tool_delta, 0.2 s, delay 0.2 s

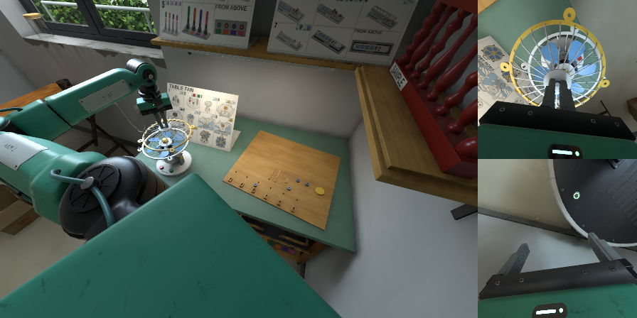R 120 1038 -390, -1 100 1, -8 -1 100, 110. L -312 438 575, 1 100 0, -91 1 -42, 9. Base. Head 46 49. Camera 1473, 0 75 66, 100 0 0

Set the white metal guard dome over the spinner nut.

R500500500500500500500 L489524521499500500491 B500500500 E499500
